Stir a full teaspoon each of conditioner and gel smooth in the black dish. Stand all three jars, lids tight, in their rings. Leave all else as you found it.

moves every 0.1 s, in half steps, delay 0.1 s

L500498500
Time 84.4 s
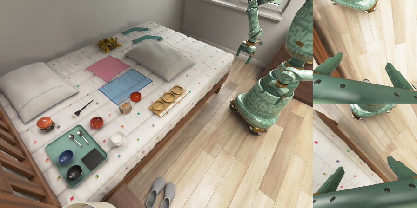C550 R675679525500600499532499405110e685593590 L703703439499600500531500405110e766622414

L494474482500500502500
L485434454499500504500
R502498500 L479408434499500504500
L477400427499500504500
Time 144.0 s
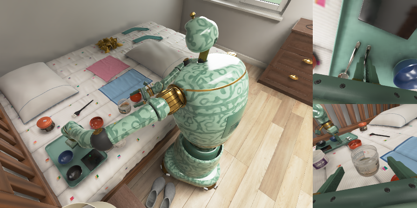C550 R455710438410531470468500595110e560673497 L381730361485599509446500416006e445642325

R500484500e501484496 L500484500e503490497
R502468498e504466493 L500468500e507482495
R502454498502500502500e506450489 L502454500502500502500e510474494
R502446498e504442489 L502446500e510468492
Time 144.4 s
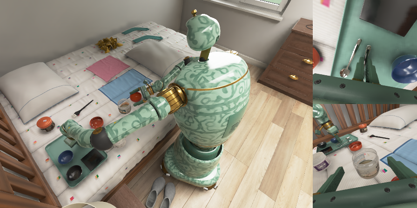C550 R455706438410531470468500595110e560669496 L381725362485598510446500416006e446640325

R500446500e504440491 L502446500e510468494
R502454500e504446489 L500452500e509474498
R502458498e507452487 L500458500e508476500
R500460498e507454485 L500460500e508476502
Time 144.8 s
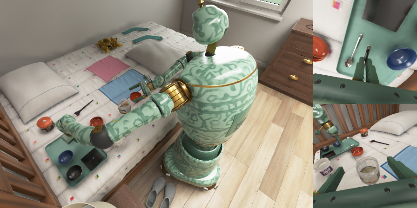C550 R455695438410530470468499595110e561656494 L381715362485598510446500416006e448634323

R500460500e507454485 L502460500e508476502
R502460500e507454485 L502460498e508476502
R502460500e507454485 L502460498e507476504
R500458500e507454485 L500456500e507474506
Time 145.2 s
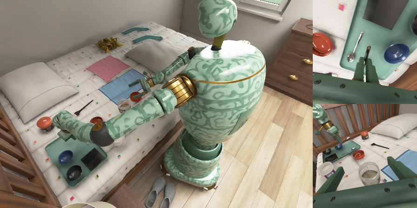C550 R455686438410530470468499595110e563647491 L381706362485598510446500416006e450628323

R500462500500500498500e508456483 L502462500e507478508
R502472500e509464479 L500470500498500500500e508482512
R502484500e505478485 L502484500e506494511
R502496498498500500500e501492494 L502496500
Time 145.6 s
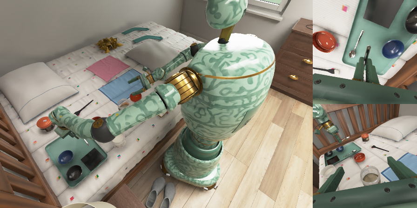C550 R455679438410531470468499595110e565638487 L381699362485598510446500416006e451624325

hold
L498496500
R500496500
hold
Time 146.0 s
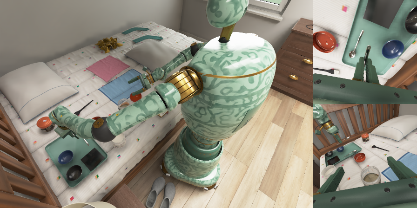C550 R455680438410531470468500595110e565637486 L381699362485598509446500416006e452624326

L518500500498520498500
L551502501495554497500
L577502502493580496500
L586502500493588494500
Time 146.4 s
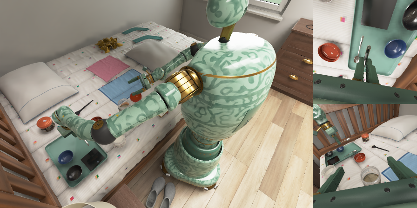C550 R455680438410531470468500595110e565637486 L390700362489599510421497439006e453620320

L586504500493590492500
L585506502495590493500
L585504502499590494500
L586504500501590494500
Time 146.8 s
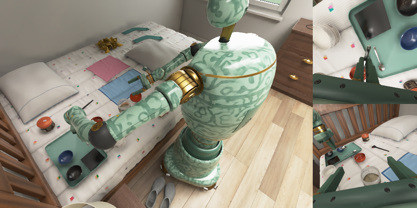C550 R455680438410531470468500595110e565637486 L408701362499600510400499500006e456613313

L584504500503590495500
L585504502506592493500
L585504502508590493500
L586504500510590494500
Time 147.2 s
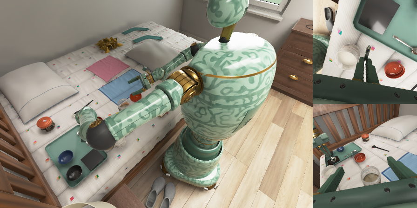C550 R455680438410531470468500595110e565637486 L424702363508599510417501555006e456607311

L567502500509570496500
L533500499505534497500
hold
hold
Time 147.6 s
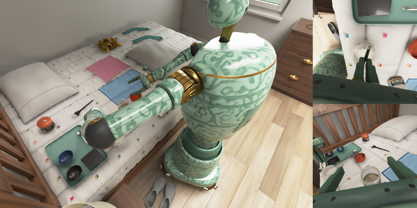C550 R455680438410531470468500595110e565637486 L435703363515598510445500583006e457603310

L502498500500500500500
L502498500
L493494494492500510500
L479484485479502532500
